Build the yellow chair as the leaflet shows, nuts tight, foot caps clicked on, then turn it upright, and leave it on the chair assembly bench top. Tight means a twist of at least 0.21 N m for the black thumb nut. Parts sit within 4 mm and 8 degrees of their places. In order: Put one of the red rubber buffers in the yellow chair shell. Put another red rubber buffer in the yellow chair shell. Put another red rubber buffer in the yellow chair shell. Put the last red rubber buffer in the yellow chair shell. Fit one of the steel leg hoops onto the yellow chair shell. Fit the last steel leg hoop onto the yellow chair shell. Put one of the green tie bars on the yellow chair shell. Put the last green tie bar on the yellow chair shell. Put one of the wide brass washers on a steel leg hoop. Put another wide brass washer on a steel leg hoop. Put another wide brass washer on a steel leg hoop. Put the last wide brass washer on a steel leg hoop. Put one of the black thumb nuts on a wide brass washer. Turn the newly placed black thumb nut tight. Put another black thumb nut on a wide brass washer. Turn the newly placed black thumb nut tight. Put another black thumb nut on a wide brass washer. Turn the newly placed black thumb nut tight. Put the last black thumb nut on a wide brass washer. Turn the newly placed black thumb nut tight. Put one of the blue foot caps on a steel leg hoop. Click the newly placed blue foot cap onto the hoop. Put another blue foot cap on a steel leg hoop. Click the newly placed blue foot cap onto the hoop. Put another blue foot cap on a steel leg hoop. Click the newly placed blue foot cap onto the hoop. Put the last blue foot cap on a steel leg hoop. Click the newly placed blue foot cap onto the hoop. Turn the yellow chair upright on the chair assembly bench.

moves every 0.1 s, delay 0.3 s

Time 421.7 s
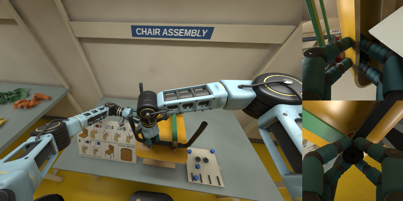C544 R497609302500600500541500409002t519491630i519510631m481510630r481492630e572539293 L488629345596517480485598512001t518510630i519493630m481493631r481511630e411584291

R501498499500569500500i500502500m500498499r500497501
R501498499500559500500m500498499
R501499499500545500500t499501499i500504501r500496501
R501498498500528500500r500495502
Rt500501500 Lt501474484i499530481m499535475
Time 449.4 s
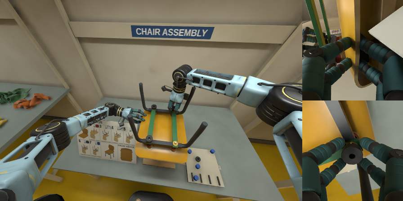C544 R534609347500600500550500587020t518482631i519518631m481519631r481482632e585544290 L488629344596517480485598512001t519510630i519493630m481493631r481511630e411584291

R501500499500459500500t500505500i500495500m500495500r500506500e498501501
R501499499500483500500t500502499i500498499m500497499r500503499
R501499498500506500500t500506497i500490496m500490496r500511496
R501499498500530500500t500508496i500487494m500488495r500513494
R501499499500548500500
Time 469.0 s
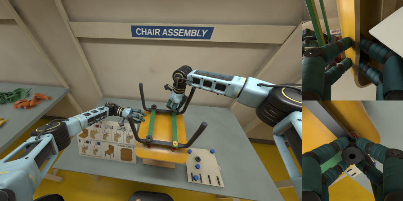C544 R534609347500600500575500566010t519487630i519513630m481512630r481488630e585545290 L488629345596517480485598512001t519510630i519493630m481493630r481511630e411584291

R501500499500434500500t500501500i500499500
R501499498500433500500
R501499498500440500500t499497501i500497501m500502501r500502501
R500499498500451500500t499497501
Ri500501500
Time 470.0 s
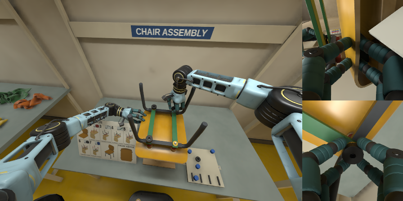C544 R534609347500600500459500591014t519484631i519514631m481514631r481489631e585546290 L488629344596517480485598512001t519510630i519493630m481493630r481511630e411584291

R501497498500566500500t499516492i500472481m500474483r500527482
R500497498500567500500t499514493i500474483m500476485r500525484
R500497498500561500500t499512494i500477485m500479487r500522486
R500498498500549500500t499503499i500489495m500491496r500511495
R500498498501534500500t499493503i500504501m500506502r500496501
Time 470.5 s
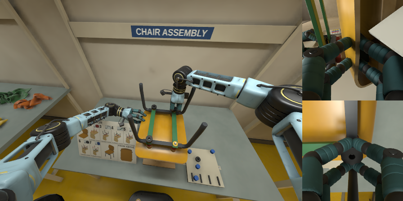C544 R534610347500600500516500599000t520494627i519506628m481504627r481494628e585545289 L488629344596517480485598512001t519510630i519493630m481493631r481511630e411585291

Rt499490503i500510502m500512503r500490502
Rt499490503i500510502m500512503r500490502
Rt499492502i500510502m500511502r500490502
Rt499497501i500506501m500506501
Rt500501500i500501500m500501500r500499501
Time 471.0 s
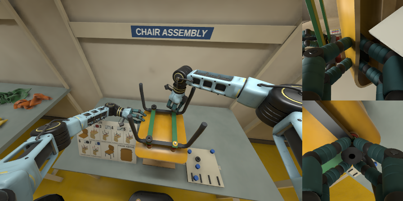C544 R534610347500600500578500563005t519488630i519510630m481509629r481490629e585545289 L488629344596517480485598512001t519510630i519493630m481493630r481511630e411585291

R500499498500499500500i500498500m500498500r500501500
R500499498500492500500r500502500
R500499498500482500500
R501500499500465500500e497499501
R501500499500450500500
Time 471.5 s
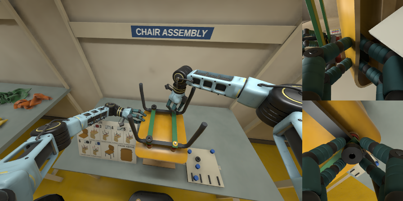C544 R534610347500600500579500562018t519483632i519518631m481518631r481482631e585545289 L488629344596517480485598512001t519510630i519493630m481493630r481511630e411585291

R501499499500440500500
R500499498500435500500
R500499498500434500500
R500500498500435500500t500506500i500495500m500494500r500505500
R500499498500445500500
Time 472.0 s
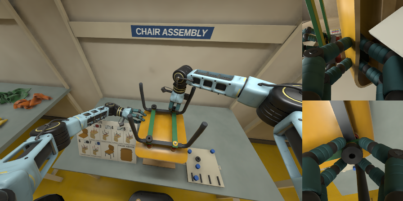C544 R534609347500600500542500591017t519483632i519517631m481517631r481483631e585544289 L488629344596517480485598512001t519510630i519493630m481493630r481511630e411584291

R501499499500460500500i500495500r500505500
R501499499500483500500t500505498i500492497m500492497r500508497
R501499499500506500500t500509496i500485493m500487494r500514494
R500499498500530500500r500513494
R500499498500548500500t500506497i500489495m500492496r500509496
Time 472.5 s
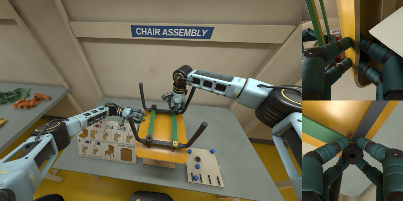C544 R534609347500600500460500592008t519488632i519513632m481511631r481487631e585546289 L488629344596517480485598512001t519510630i519493630m481493630r481511630e411584291

R500499498500560500500t499505498i500491496m500493497r500507497e497496501 Lt499475485
R500499498500565500500
R500498498500566500500i500490495m500492496r500508496
R501498499500565500500t500505498i500492497m500494497r500507497
R501498499500555500500t500502499i500497499m500498499r500502499
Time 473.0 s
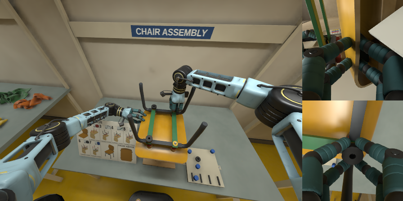C544 R534610347500600500508500600006t519490631i519511631m481510630r481490630e585546290 L488629344596517480485598512001t519510630i519493630m481493630r481511630e410584291

R501498499500541500500t500499500i500501500m500501500r500499500
R500499499501517500500t500497500i500503500m500503500r500497500
R500499498501494500500t500497500i500504500m500504500r500496500
R500499498500470500500r500497500
R500499498500452500500
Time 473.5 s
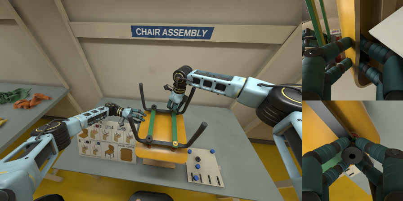C544 R534610347500600500574501567009t519487631i519512631m481511630r481488631e585545290 L488629344596517480485598512001t518510630i519493630m481493630r481511630e411584291

R501500499500440500500t500499500m500502500
R501500499500435500500t500499500r500499500e497500501
R501500499500434500500t500499500
R500499498500435500500t500505500i500496500m500497500r500504500
R500499498500445500500t500505500
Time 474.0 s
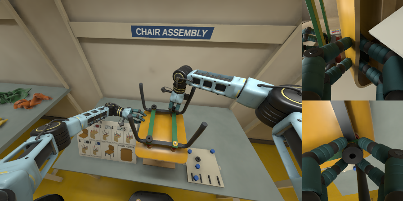C544 R534609347500600500542500591014t519485631i519516631m481515630r481485631e585545290 L488629344596517480485598512001t518510630i519493630m481493630r481511630e411585291

R500499498500459500500i500496500
R501500499500483500500i500499500m500500501r500501500
R501500499500506500500t500509496i500486494m500487495r500514494
R501500499500530500500t500517492i500475487m500476488r500525487
R501499498501548500500i500476487m500477487
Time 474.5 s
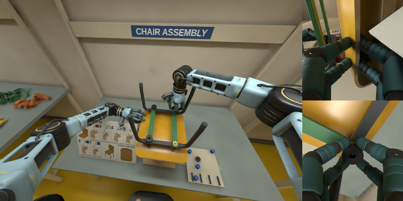C544 R534609347500600500460500592007t519489631i519513631m481513630r481487631e585545290 L488629344596517480485598512001t518510630i519493630m481493630r481511630e411584291

R501498498501560500500t499510496i500484492m500485493r500515493
R501498498500565500500t499507497i500487494m500489495r500512495
R501498498500567500500t499505498i500490496m500492497r500509496
R501498499500565500500t499504498i500491497m500493497r500508497
R501499499500555500500t499501499i500495498m500496498r500504498
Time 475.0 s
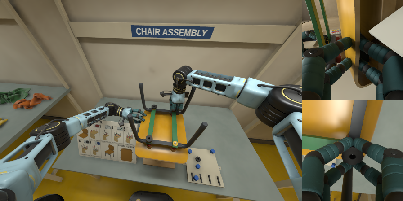C544 R534610347500600500498500600000t520494629i519508629m481507629r481493629e585545289 L488629344596517480485598512001t518510630i519493630m481493630r481511630e411584291

R501499499500542500500t499496500i500502500m500503500r500497500e497497501
R500499498500526500500t499492501i500508501m500508501r500492501
Rt499493501i500509501m500508501r500491501
R500499498t499493501i500509502m500508502r500491502
Rt500497500i500507501m500503501r500492501
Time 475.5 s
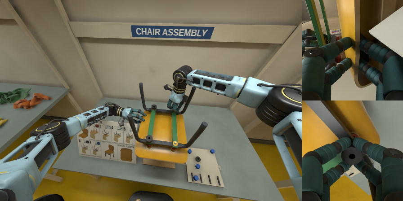C544 R534609347500600500571500570002t519490630i519509630m481509630r481491630e585545290 L488629344596517480485598512001t518510630i519493630m481493630r481511630e411584291

Ri500503500r500497500
Rt500501500i500499500r500501500
Rm500499500
hold
R500499499
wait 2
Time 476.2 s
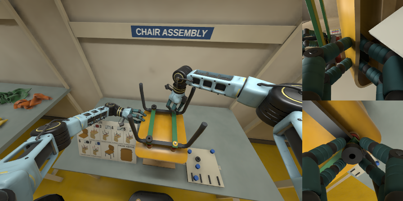C544 R534610347500600500579500561019t518483631i519518631m481517631r481482631e584544290 L488629344596517480485598512001t518510630i519493630m481493630r481511630e411585291

hold
R500499498500492500500
R500499498500481500500
R500499498500464500500
R500500499500450500500
R501500499500440500500
R501500499500436500500
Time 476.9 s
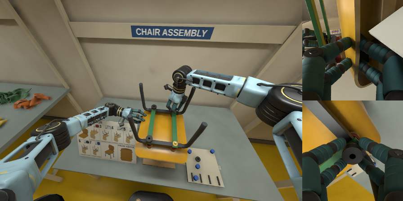C544 R534610347500600500572500570017t518483631i519516631m481516631r481483631e584544290 L488629344596517480485598512001t518510630i519493630m481493630r481511630e411585291

R501499498500434500500
R500499498500435500500t500505500i500495500m500495500r500505500
R500499498500445500500
R500499499500460500500t500505500i500495500m500495500r500505500e497499501
R500500499500483500500t500503499i500494498m500494498r500505498
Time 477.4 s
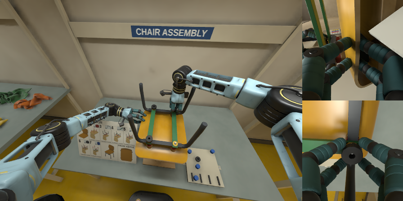C544 R534610347500600500499500600017t518483631i519516631m481516631r481483631e584546290 L488629344596517480485598512001t518510630i519493630m481493630r481511630e411585291

R500500499500505500500t500508496i500485493m500485493r500515493
R500499499500530500500t500512494i500480489m500481490r500521489
R501499499500548500500t500509495i500484492m500485492r500517492
R501498498501560500500i500487494r500514493
R500498498501565500500i500488493m500485492r500514493
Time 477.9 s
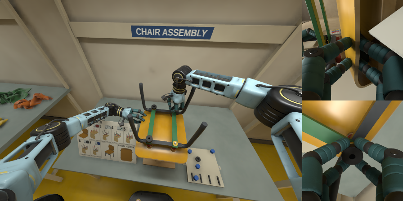C544 R534610347500600500461500592005t519489630i519510631m481510631r481488631e584546290 L488629345596517480485598512001t518510630i519493630m481493630r481511630e411584291

R500497498501567500500t499509496i500486492m500484492r500515492
R500497498500565500500t499510496i500485492m500483491r500516492
R500497498500555500500i500485492m500482491
R500497499500542500500
R500497499501526500500m500483491
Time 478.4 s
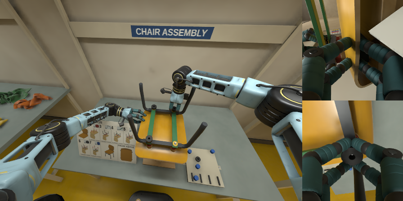C544 R534610347500600500542500591000t519492628i519506628m481508629r481493629e584545290 L488629344596517480485598512001t518510630i519493630m481493630r481511630e411584291

R500497499501514500500t500509496i500488493m500484492r500513493
Rt500508497i500489494m500486493r500512494e498495500
Rt500507497i500490495m500487494r500511495
Ri500491495r500510495
Rt499506498i500492496m500488495r500509496
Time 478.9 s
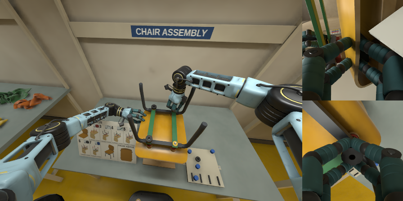C544 R534610347500600500578500563000t519492629i519504628m481507629r481494629e584545290 L488629344596517480485598512001t518510630i519493630m481493630r481511630e411584291

Rt499505498i500493496m500489495r500508496
Rt499504499i500495497m500491496r500506497
Rt499499500i500502500m500498499r500499499
Rt499493501i500510502m500506501r500492501
Rt500492501i500512502m500509501r500489502
Rt500492502i500514503m500509502r500488503
Rt500494501i500515503m500507501r500487503
Rt500498501i500511502m500503501r500489502
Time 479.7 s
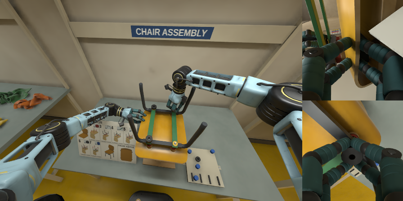C544 R534610347500600500579500562000t519490629i519505629m481509630r481493629e584544290 L488629344596517480485598512001t518510630i519493630m481493630r481511630e411584291

Ri500502500m500501500
R500500498500496500500t500503499i500495499m500496499r500504499
R501500498500488500500t500506498i500488497m500490497r500513497
R501500498500473500500t500502499i500497499m500497499r500504499
R501500498500457500500t500499501i500501501m500502501
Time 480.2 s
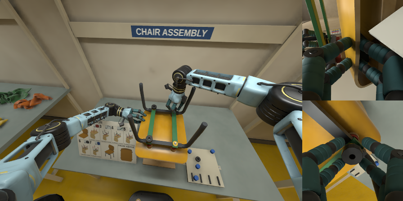C544 R534609347500600500579500561023t519482631i519521631m481518631r481479632e584544290 L488629344596517480485598512001t518510630i519493630m481493630r481511630e411585291

R500499498500444500500m500504501r500497501
R500499498500437500500i500502501m500504501
R500499498500435500500m500502500
R501500498500434500500
R501500499500440500500t500506500i500495500m500495500r500505500
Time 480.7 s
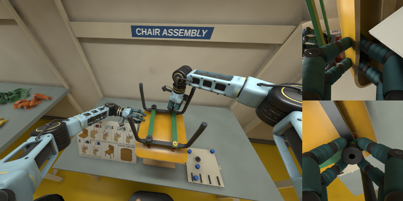C544 R534610347500600500550500587016t519484631i519516631m481515631r481484631e584545290 L488629345596517480485598512001t518510630i519493630m481493630r481511630e411584291

R501500499500451500500m500495500
Ri500495500r500505500
R500499499500494500500t500502499i500498499m500498499r500502499
R501499499500518500500t500505497i500492496m500494497r500508496
R501499498500540500500t500506497i500491496m500492497r500509496
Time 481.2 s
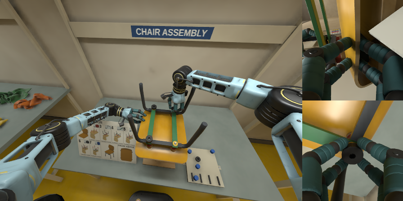C544 R534610347500600500468500595010t519487632i519513631m481514631r481486631e585546290 L488629345596517480485598512001t518510630i519493630m481493630r481511630e411584291

R501499498500555500500i500491496m500492497r500510496e497495501
R500498499500563500500t500509496i500490495m500489495r500510496
R500498499500566500500i500489495m500488494r500510495
R500497499500567500500t499507497m500490495
R500497498500561500500t499507497m500489495r500508496
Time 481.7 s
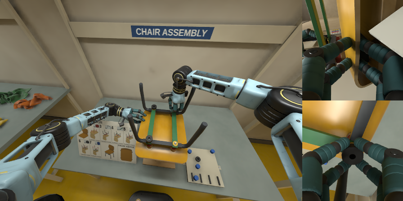C544 R534610347500600500490500599003t519489630i519509629m481511630r481491629e585546290 L488629344596517480485598512001t518510630i519493630m481493630r481511630e411584291

R500497498501550500500t499508497i500492496m500488495r500509496
R500497498501535500500r500508496
Ri500494497m500488495r500506497
Rt500508497i500496498m500490496r500503498
R500497499500504500500t500507497i500497498m500491496r500502499
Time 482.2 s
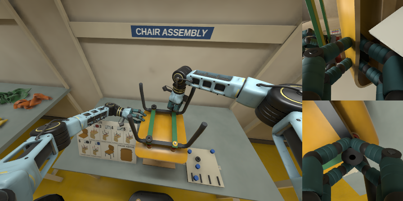C544 R534610347500600499567500574000t519491630i519504628m481509629r481496628e584545290 L488629344596517480485598512001t518510630i519493630m481493630r481511630e411584291

Rt500506498i500498499m500492497r500500499
Ri500499499m500493497r500499500
Rt500504499m500495498
Rt500502499i500500499m500498499
Rt500499500i500501500m500501500
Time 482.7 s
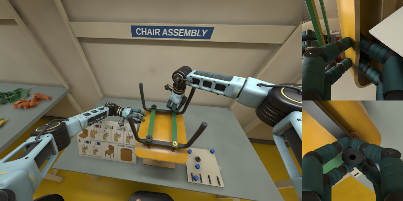C544 R534610347500600500578500563000t519490630i519504628m481510630r481496628e584545290 L488629344596517480485598512001t518510630i519493630m481493630r481511630e411584291

Rt500497500i500504500m500503500r500497500
Rt500495500i500506500m500505500r500495500
Rt500492500i500514502m500509501r500486502
Ri500518503m500509501r500482503
Ri500521504m500504501r500479504
Ri500524505r500476505
Rt500500501i500525505r500475505
Ri500520504r500475504
Ri500500501r500496501
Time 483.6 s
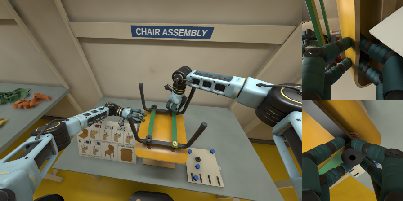C544 R534610347500600500578500563009t519481630i519507627m481520631r481493627e584545290 L488629344596517480485598512001t518510630i519493630m481493630r481511630e411584291

R501500498i500492500r500508500
Ri500490499r500511499
hold
hold
R501489498
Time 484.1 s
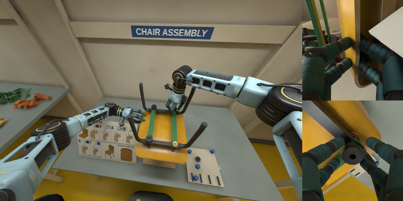C544 R534610347500600500579500562028t519481631i519525632m481519631r481473632e584544290 L488629344596517480485598512001t518510630i519493630m481493630r481511630e411584291

R498479497500498500500
R488469492500489500500
R478467483500479500500
R481473470500476500500
R494481459500481500500
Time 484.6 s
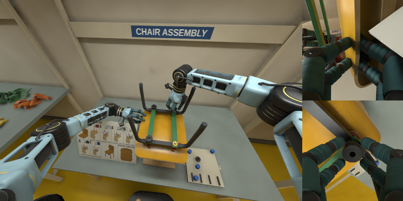C544 R534608347500600500579500561022t519481631i519519631m481519631r481480631e585543289 L488629344596517480485598512001t518510630i519493630m481493630r481511630e411584291

R519490455500497500500e536490480
R541495455499512500500
R556499456499523500500
R562500457499528500500
R563504458499530500500
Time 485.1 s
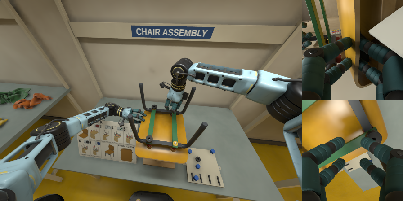C544 R529598338500600501562499578022t519481631i519519631m481519631r481480631e589539287 L488629344596517480485598512001t518510630i519493630m481493630r481511630e411584291

R562509459499531500500
R559520461499530500500
R554533464498529500500
R545547470498526500500
R536558476499523500500e516520472
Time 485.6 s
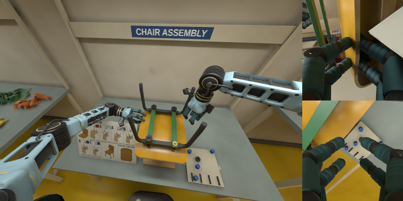C544 R549598322500600501583499556022t519481631i519519631m481519631r481480631e610539269 L488629345596517480485598512001t518510630i519493630m481493630r481511630e411585291

R527564482499519499500 Lt500475484m500534476
R521568485500516499500
R518570487500514500500
R517571488501514500500
R516571488501514500500
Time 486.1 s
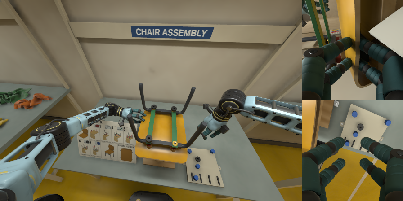C544 R569616309500600500598500521022t519481631i519519631m481519631r481480631e620547254 L487629345596517480485598512001t518510630i519493630m481493630r481511630e411584292

R516571488501513500500
R514571489501512500500e493520512
R512571491501512500500
R509570493501510500500
R506567495501509500500
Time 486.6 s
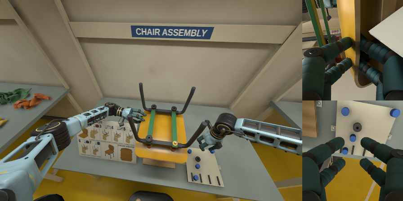C544 R576644305500600499600500501022t519481631i519519631m481519631r481480631e621555253 L487629345596517480485598512001t518510630i519493630m481493630r481511630e411584292

R503557496501506500500
R501544497501504500500
R500527498
hold
R500505499
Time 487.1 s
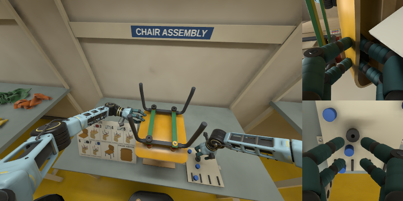C544 R579669303500600499599500488022t519481631i519519631m481519631r481480631e616565260 L488629345596517480485598512001t518510630i519493630m481493630r481511630e411585291

hold
hold
hold
hold
hold
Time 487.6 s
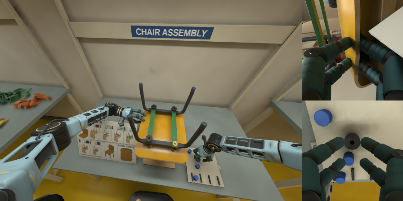C544 R579679302500600500599500486022t519481631i519519631m481519631r481480631e614568262 L488629345596517480485598512001t518510630i519493630m481493630r481511630e411585291

R499499500
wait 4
R500507499
R500515499
R500521499
R501522499
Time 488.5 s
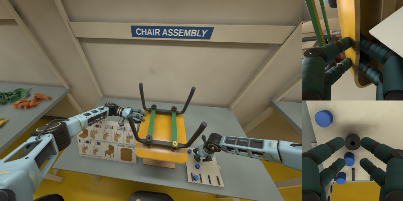C544 R579679303500600500599500486022t519481631i519519631m481519631r481480631e614568262 L488629345596517480485598512001t518510630i519493630m481493630r481511630e411585291

R500520499
R500518498
R499512498
R500506499
hold
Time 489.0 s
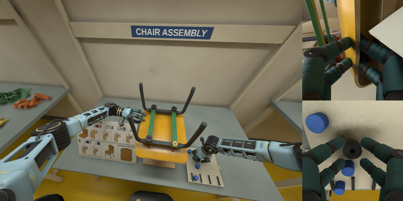C544 R579687303500600499599500486022t519481631i519519631m481519631r481480631e611573264 L488629345596517480485598512001t518510630i519493630m481493630r481511630e411584291

Rt499506500i500495500m500496500r500505500
hold
Rt500506500i500495500m500496500
Rt500506500i500495500m500496500r500505500
Rt500506500i500495500m500496500
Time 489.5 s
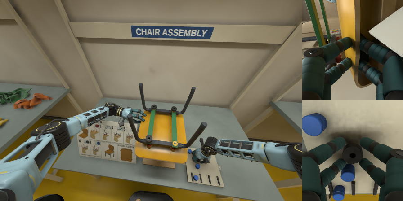C544 R579689303500600500599500486019t519482631i519518631m481519631r481481631e610574265 L488629345596517480485598512001t518510630i519493630m481493630r481511630e411585291

Rt500506499i500495500m500495500r500505500
Rt500506499i500495500m500495500r500505500
Ri500494500m500494500r500505500
Ri500493499m500493499r500506499
Rm500492499r500507499
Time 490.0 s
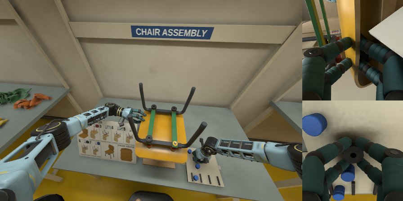C544 R579689303500600500599500486004t519491632i519511632m481514632r481488631e610574265 L488629345596517480485598512001t518510630i519493630m481493630r481511630e411585291

Rm500491499
Rt500505498i500493497m500493497r500506497
Rt500510496i500485493m500485493r500513494
Rt500515493i500478489m500479489r500520490
Rt499515492i500477488m500478488r500522488
Rt499513493r500521489
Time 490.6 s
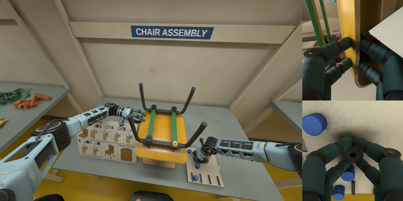C544 R579689303500600500599500486001t519492632i519509632m481512633r481490632e610574265 L488629345596517480485598512001t518510630i519493630m481493630r481511630e411585292

hold
hold
R500489499
R500478499
R500463500500498500500e512479494
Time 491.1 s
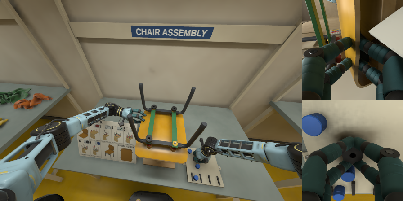C544 R579689303500600500599500486000t520496630i519506631m481508631r481492631e610574265 L488629345596517480485598512001t518510630i519493630m481493630r481511630e411585291

R500453502500495500500e515473491
R501443507500486500500e515469490
R500435512500477500500
R500430517500469500500
R499428519499464500500
